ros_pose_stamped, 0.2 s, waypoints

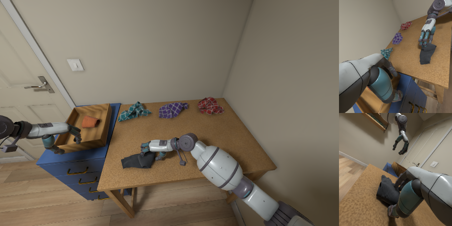R 563 59 838, 11 42 -90, 24 87 43, 63, tips 21 16 153, 30 100 155, 6 100 155. L 566 430 992, 0 0 -100, -77 64 0, 50, tips 22 -23 153, 30 -93 155, 6 -93 155. Base. Head -6 41. Camera 166 -9 1506, 75 -8 -66, -10 -99 0
right_pose: {position: {x: 0.5631, y: 0.0587, z: 0.8384}, orientation: {x: 0.130, y: 0.967, z: 0.219, w: 0.029}}
right_gripper: {position: 0.0634}
right_thumb: {thumb_x: 0.0215, thumb_y: 0.0163, thumb_z: 0.1531}
right_index: {index_x: 0.0298, index_y: 0.1001, index_z: 0.1545}
right_middle: {middle_x: 0.0056, middle_y: 0.1002, middle_z: 0.1545}
left_pose: {position: {x: 0.5655, y: 0.4304, z: 0.9919}, orientation: {x: -0.423, y: 0.906, z: 0.001, w: 0.000}}
left_gripper: {position: 0.0497}
left_thumb: {thumb_x: 0.0216, thumb_y: -0.0229, thumb_z: 0.1533}
left_index: {index_x: 0.0300, index_y: -0.0930, index_z: 0.1548}
left_middle: {middle_x: 0.0057, middle_y: -0.0931, middle_z: 0.1545}
base: {forward: 0.0000, left: 0.0000, turn_left: 0.000}
head: {pan: -0.101, tilt: 0.720}

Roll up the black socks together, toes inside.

right_pose: {position: {x: 0.5630, y: 0.0586, z: 0.8364}, orientation: {x: 0.129, y: 0.967, z: 0.218, w: 0.029}}
right_gripper: {position: 0.0635}
right_thumb: {thumb_x: 0.0214, thumb_y: 0.0159, thumb_z: 0.1531}
right_middle: {middle_x: 0.0057, middle_y: 0.0995, middle_z: 0.1545}
left_pose: {position: {x: 0.5655, y: 0.4307, z: 0.9917}, orientation: {x: -0.423, y: 0.906, z: 0.002, w: 0.000}}
left_gripper: {position: 0.0494}
left_thumb: {thumb_x: 0.0218, thumb_y: -0.0226, thumb_z: 0.1533}
left_index: {index_x: 0.0299, index_y: -0.0930, index_z: 0.1548}
left_middle: {middle_x: 0.0058, middle_y: -0.0932, middle_z: 0.1545}
base: {forward: -0.0001, left: 0.0000, turn_left: 0.000}
